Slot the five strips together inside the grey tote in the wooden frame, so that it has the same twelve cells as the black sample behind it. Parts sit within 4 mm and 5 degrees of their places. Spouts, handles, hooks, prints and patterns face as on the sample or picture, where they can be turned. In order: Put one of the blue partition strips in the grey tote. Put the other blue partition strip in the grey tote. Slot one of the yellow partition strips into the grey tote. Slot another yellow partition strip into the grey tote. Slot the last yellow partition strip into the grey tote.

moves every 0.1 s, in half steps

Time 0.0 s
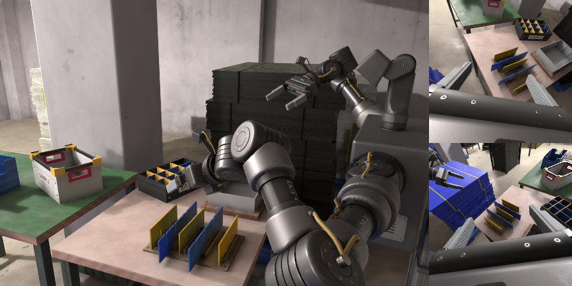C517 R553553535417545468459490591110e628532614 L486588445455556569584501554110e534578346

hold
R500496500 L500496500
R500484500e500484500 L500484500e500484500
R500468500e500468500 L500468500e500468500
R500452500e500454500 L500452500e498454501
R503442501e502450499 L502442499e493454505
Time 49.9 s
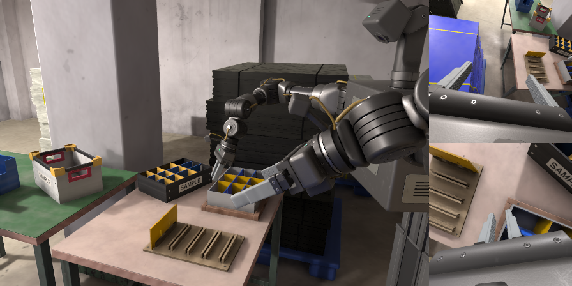C517 R498634559462592490474500597021e561554612 L516560378428556540549501587110e605549313

R431500425500458500500
R434500426498460501500
R435498428498460501500
R435498428500458500500
R435500428501458502500
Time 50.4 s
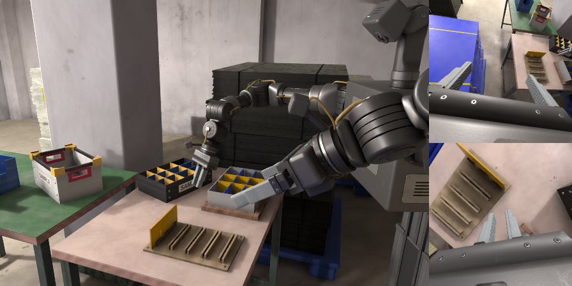C517 R482634541468592477443500582021e547555597 L516560378428556540549501587110e605549313

R435500428501460502500
R435502428500460500500
R435504428500460500500
R435508430498460501500
R437512429499460503500
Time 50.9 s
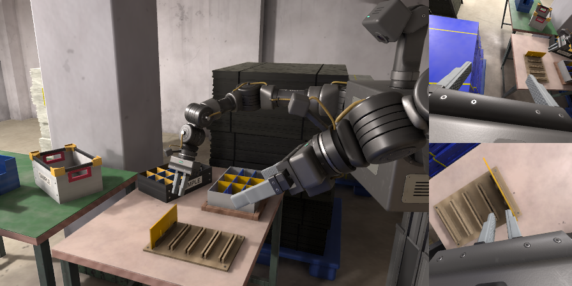C517 R466635524478592468418500558021e533555576 L516560378428556540549501587110e605549313

R443518437501462502500
R451522447501468502500
R466522467500476500500
R482518484500486500500
R494512496501494502500
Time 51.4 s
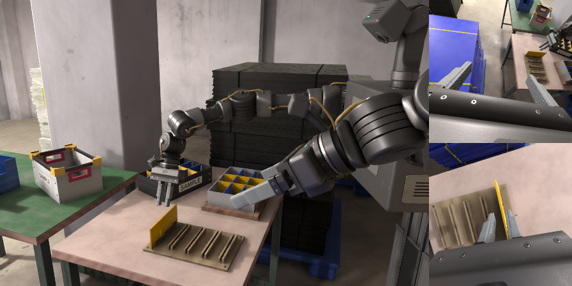C517 R456640512486592463407501536021e526558550 L516560378428556540549501587110e605549313

R498506501501498502500
hold
hold
hold
R500512500
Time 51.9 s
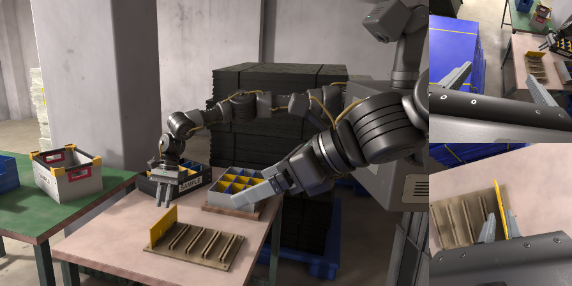C517 R456641512486592463406500535021e526559549 L516560378428556540549501587110e605549313

R503526501
R503546501
R501558502
R500562500
R500552500
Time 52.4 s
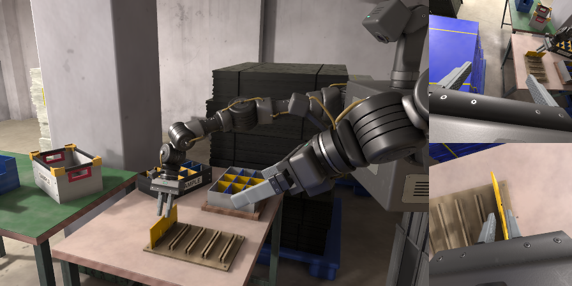C517 R456651512486592463406500535021e526566546 L516560378428556540549501587110e605549313

R500536500
R501524502
hold
R500504500
hold
hold
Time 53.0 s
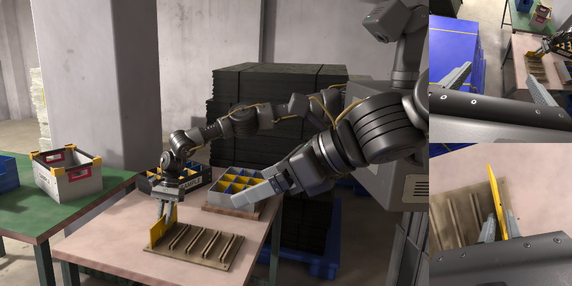C517 R456657512486592463406500535021e527570543 L516560378428556540549501587110e605549313

R500500500500500500479
hold
hold
hold
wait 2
R500484500
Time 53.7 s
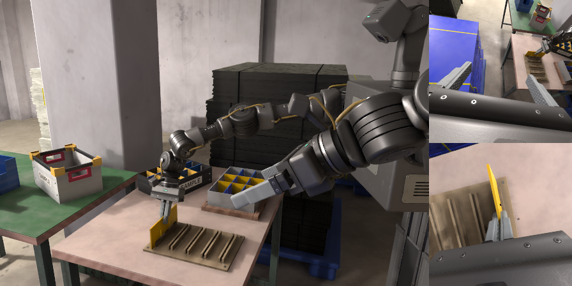C517 R456657512486592463406500535003e527570543 L516560378428556540549501587110e605549313

R500464500
R501432502
R503408501500502500500
R504390505500506500500
R510392509499512498500
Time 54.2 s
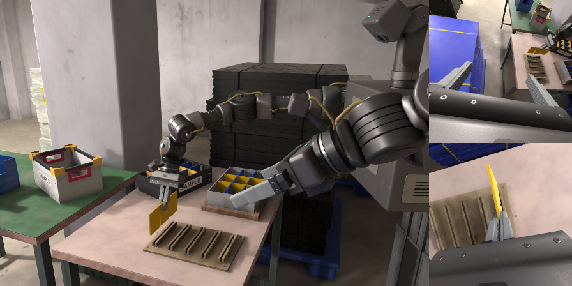C517 R456640513485592464407499537003e526558552 L516560378428556540549501587110e605549313

R525420524501524497500
R541448539501534497500
R555470553502540499500
R559480557500540500500
R560488555500540500500
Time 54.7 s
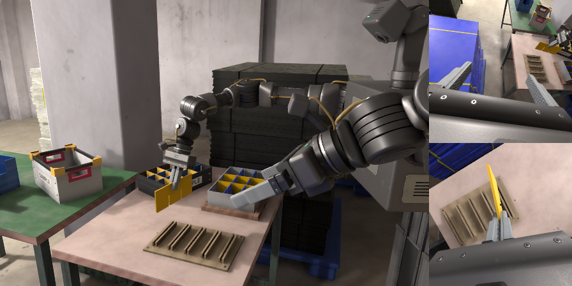C517 R466627522476592470420499560003e533550575 L516560378428556540550501587110e605549313

R560494555499540498500
R559496553499540498500
R561498557501542497500
R561500557501542497500
R562500559501542497500
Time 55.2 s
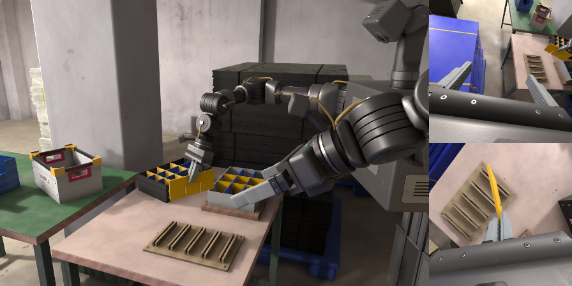C517 R480626535468593480446500584003e543551593 L516560378428556540549501587110e605549313

R561500557499540498500e542494552
R561500557500540500500
R562502559502540499500
R562500559501542497500
R561500557501540497500
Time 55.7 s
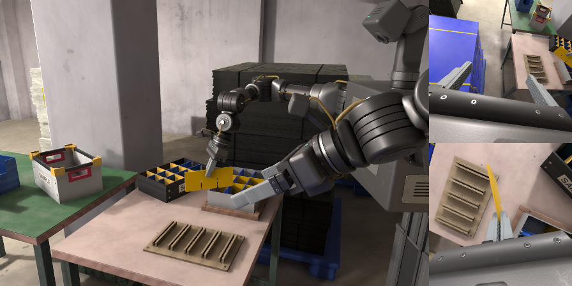C517 R495626549464593491476500597003e553550604 L516560378428556540549501587110e605549313

R561502557499542498500
R562504559499542498500e534478529
R562506559499542498500e533476527
R563508556501540497500e528468521
R563512556501540497500e528470519
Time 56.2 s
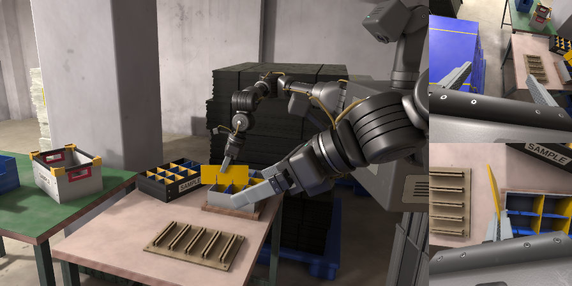C517 R510627562464593504511500599003e562546612 L516560378428556540549501587110e605549313

R557516552501538497500e524472516
R547518543500532500500e518492512
R531522528500524500500e509502507
R517520514500516500500e501508502
R507512506
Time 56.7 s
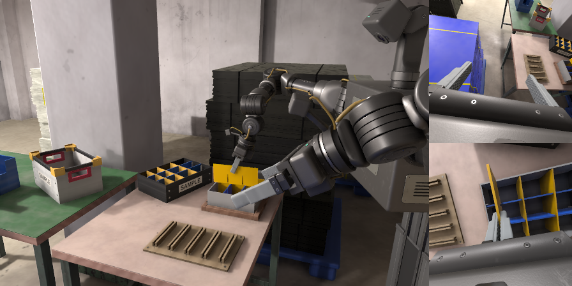C517 R520632571466593512534500594003e565544614 L516560378428556540549501587110e604549313

hold
R500500500
hold
hold
R496512502499500498500
R492524501
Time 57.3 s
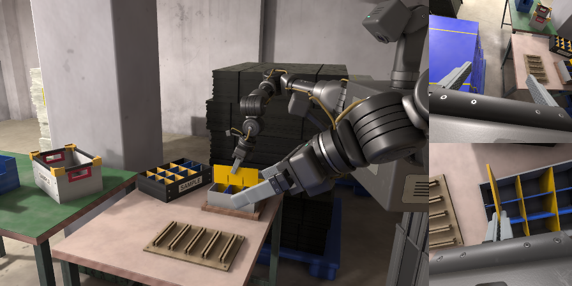C517 R520633572467593512535500594003e565545614 L516560378428556540549501587110e605549313

R492528501
R496524502
R498516501
R501512502
R500512500
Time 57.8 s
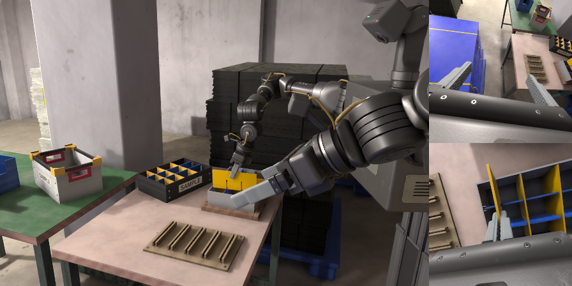C517 R519638572467594512535500594003e564548614 L516560378428556540549501587110e605549313

R500520500501500502500
R502532499502500504500
R504544500502500506500
R504558500502500506500
R503568501
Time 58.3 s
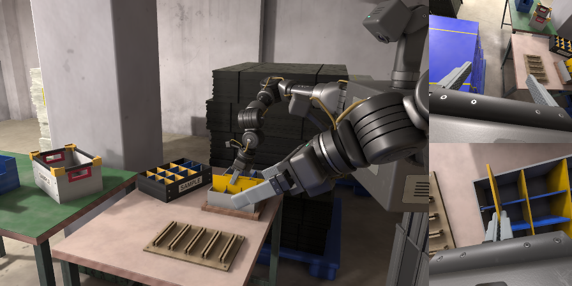C517 R519646572464592514535500594003e564553613 L516560378428556540549501587110e605549313

R503568501
R503560501500500500500
R501546502
R501532502e497512497
R501518502e497504497
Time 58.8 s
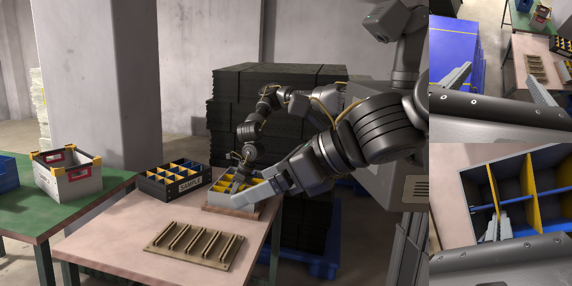C517 R519658572464592514535500594003e563561613 L516560378428556540549501587110e605549313

hold
hold
hold
R502504499500500500518
R502502499
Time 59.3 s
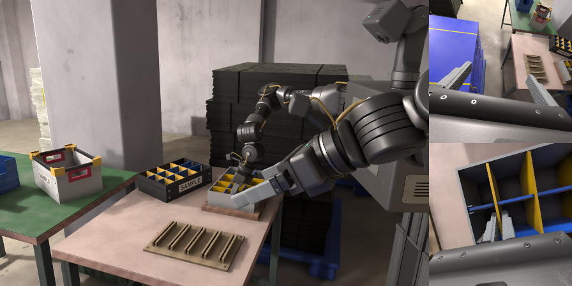C517 R519658572464592514535500594015e563560612 L516560378428556540549501587110e604549313

R500500500
hold
hold
R500498500
hold
hold
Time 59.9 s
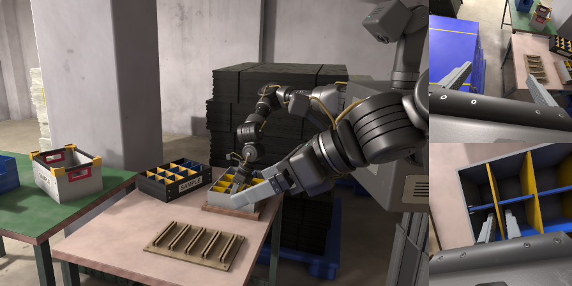C517 R519658572464592514535500594021e563560612 L516560378428556540549501587110e604549313

hold
R500486500
R500468500
R500440500
R502414499
R504398498
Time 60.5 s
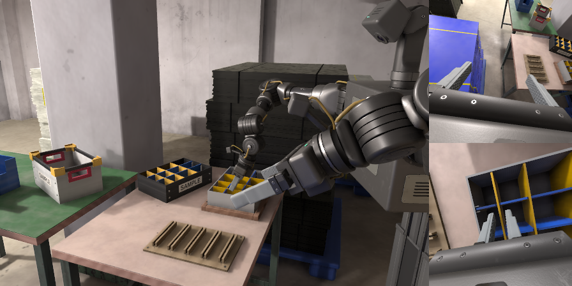C517 R519648572463592514535500594021e564555613 L516560378428556540549501587110e604549313

R507394497
R509402496e507438501
R509416496e506432498
R510442498e505442496
R508464499e501462493
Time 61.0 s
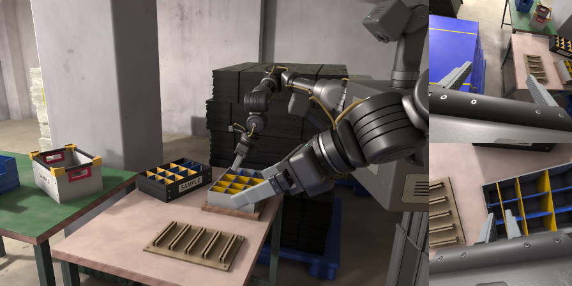C517 R521626571463592514535500594021e566540614 L516560378428556540549501587110e605549313

R504482498e500480496
hold
hold
hold
hold
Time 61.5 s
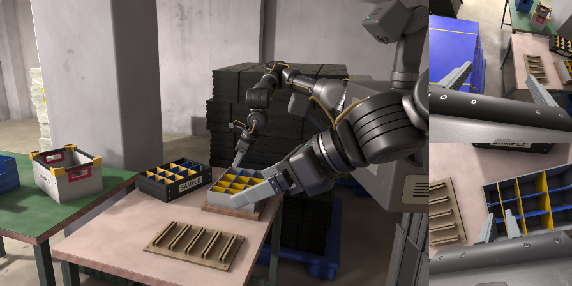C517 R522624571464592514535500594021e566537613 L516560378428556540549501587110e604549313

hold
hold
hold
hold
hold
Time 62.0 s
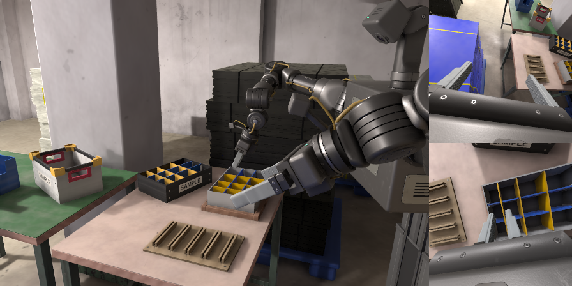C517 R522624571464592514535500594021e566537613 L516560378428556540549501587110e604549313

done
